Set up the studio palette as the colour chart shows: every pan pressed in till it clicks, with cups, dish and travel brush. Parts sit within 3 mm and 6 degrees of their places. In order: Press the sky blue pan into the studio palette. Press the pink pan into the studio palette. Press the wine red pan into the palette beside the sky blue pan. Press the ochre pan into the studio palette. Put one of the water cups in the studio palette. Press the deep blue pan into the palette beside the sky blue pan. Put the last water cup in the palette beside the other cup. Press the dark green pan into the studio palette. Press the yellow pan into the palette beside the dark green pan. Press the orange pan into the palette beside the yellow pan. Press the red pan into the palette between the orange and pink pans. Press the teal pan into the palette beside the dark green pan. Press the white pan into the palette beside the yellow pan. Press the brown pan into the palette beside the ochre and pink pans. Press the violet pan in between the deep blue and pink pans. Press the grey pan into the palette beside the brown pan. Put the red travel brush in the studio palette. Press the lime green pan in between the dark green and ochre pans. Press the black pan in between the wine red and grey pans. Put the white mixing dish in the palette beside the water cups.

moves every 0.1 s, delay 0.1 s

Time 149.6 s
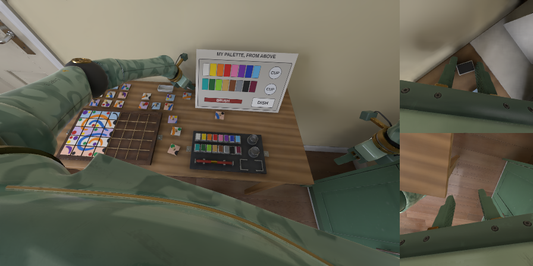C562 R622623287500600500593500538044e635547219 L490644394546582535561500420034e429566320

hold
L499490499
L499480498500501500500
L496473488500505499500
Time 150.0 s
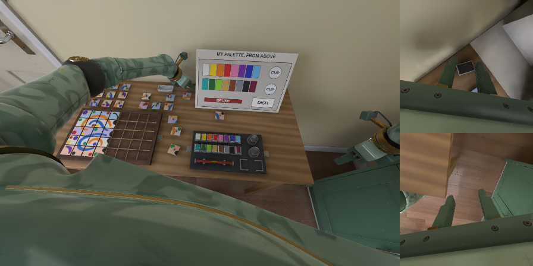C562 R622623287500600500593500538044e635547219 L489640393546582535560500420034e426564320

L491473474500510500500
L486481454500517500500e454483490
L485492436499523500500e452489483
L493498426499526499500e459495481
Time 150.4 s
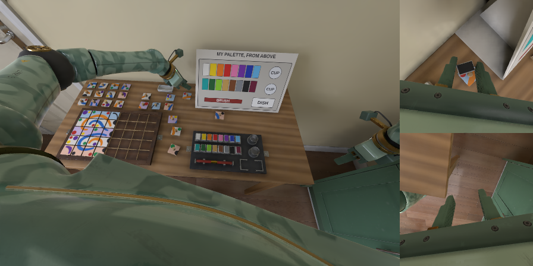C562 R622623287500600500593500538044e635546219 L484632375552582524541501409034e408557316

L505499424499527499500
L523500429498528500500
L539501437498528500500
L551502451499526500500
